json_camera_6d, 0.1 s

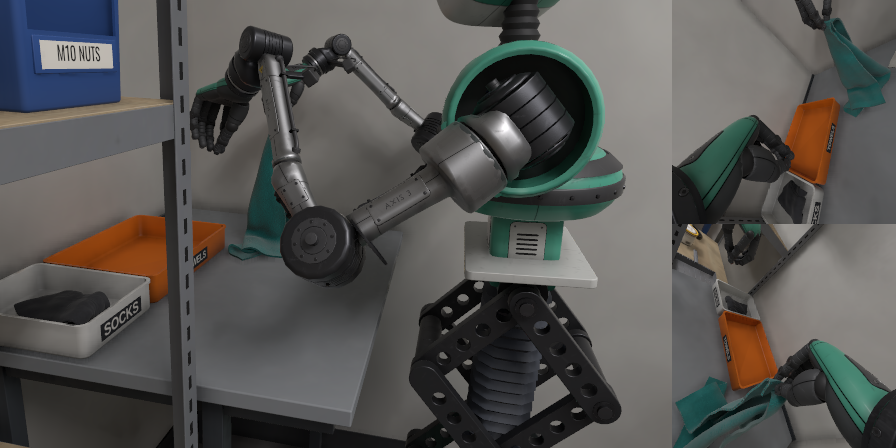R -140 -252 1276, -35 88 34, -80 -9 -59, 0, tips 13 38 125, 22 52 126, 1 52 127, -13 47 122, -27 49 109. L -208 -138 966, -32 89 33, 51 45 -73, 0, tips 11 -42 124, 22 -50 126, 4 -57 126, -12 -54 122, -28 -55 110. Base. Camera 470, 5 -96 -29
{"right": {"position": [-0.140, -0.252, 1.276], "rotation": [0.486, 0.475, -0.733, -0.802, -0.090, -0.590], "gripper": 0.000, "thumb": [0.013, 0.038, 0.125], "index": [0.022, 0.052, 0.126], "middle": [0.001, 0.052, 0.127], "ring": [-0.013, 0.047, 0.122], "little": [-0.027, 0.049, 0.109]}, "left": {"position": [-0.208, -0.138, 0.966], "rotation": [0.799, 0.060, 0.598, 0.511, 0.454, -0.729], "gripper": 0.000, "thumb": [0.011, -0.042, 0.124], "index": [0.022, -0.050, 0.126], "middle": [0.004, -0.057, 0.126], "ring": [-0.012, -0.054, 0.122], "little": [-0.028, -0.055, 0.110]}, "base": [0.000, 0.000, 0.000]}

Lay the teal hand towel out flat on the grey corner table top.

{"right": {"position": [-0.139, -0.253, 1.288], "rotation": [0.486, 0.474, -0.734, -0.802, -0.091, -0.590], "gripper": 0.000, "thumb": [0.021, 0.079, 0.103], "index": [0.019, 0.031, 0.115], "middle": [0.005, 0.037, 0.119], "ring": [-0.013, 0.047, 0.122], "little": [-0.027, 0.050, 0.109]}, "left": {"position": [-0.191, -0.112, 1.015], "rotation": [0.855, 0.050, 0.516, 0.448, 0.427, -0.785], "gripper": 0.037, "thumb": [0.012, -0.019, 0.125], "index": [0.023, -0.073, 0.127], "middle": [0.004, -0.073, 0.126], "ring": [-0.012, -0.070, 0.122], "little": [-0.028, -0.074, 0.110]}, "base": [0.000, 0.000, 0.000]}
